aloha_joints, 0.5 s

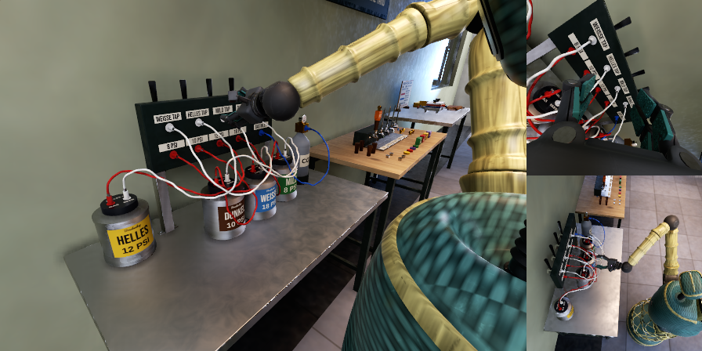R joints 162 30 38 128 -131 -61 -116, 731 -141 518, 97 -13 -20, 7 -64 76, 70. Torso joints 500. Base. Camera 81 315 638, 69 -61 -39, -66 -75 0
[2.831, 0.519, 0.670, 2.226, -2.292, -1.059, -2.022, 0.62, 0.500, 0.000, 0.000, 0.000]

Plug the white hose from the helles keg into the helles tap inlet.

done
